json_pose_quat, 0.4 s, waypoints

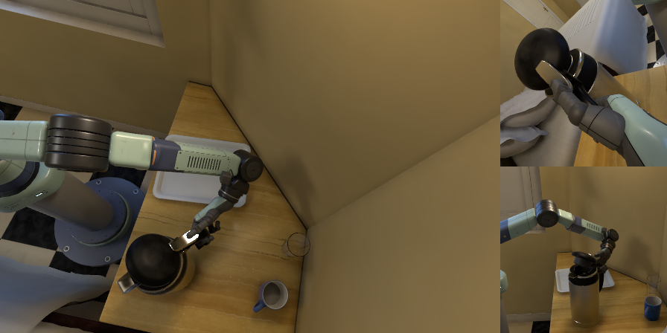R 534 375 231, 88 -41 -22, -47 -81 -35, 0, tips 97 65 73, 22 55 92, 5 48 91, -20 129 111, -24 37 54. Camera 613 348 983, -27 30 -92, 55 83 11
{"arm": {"position": [0.534, 0.375, 0.231], "rotation": [0.022, 0.720, -0.305, 0.623], "gripper": 0.000, "thumb": [0.097, 0.065, 0.073], "index": [0.022, 0.055, 0.092], "middle": [0.005, 0.048, 0.091], "ring": [-0.020, 0.129, 0.111], "little": [-0.024, 0.037, 0.054]}}

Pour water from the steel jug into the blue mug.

{"arm": {"position": [0.536, 0.334, 0.258], "rotation": [-0.042, 0.711, -0.355, 0.605], "thumb": [0.075, 0.085, 0.072], "index": [0.022, 0.053, 0.091], "middle": [0.005, 0.043, 0.081], "ring": [-0.011, 0.134, 0.107]}}
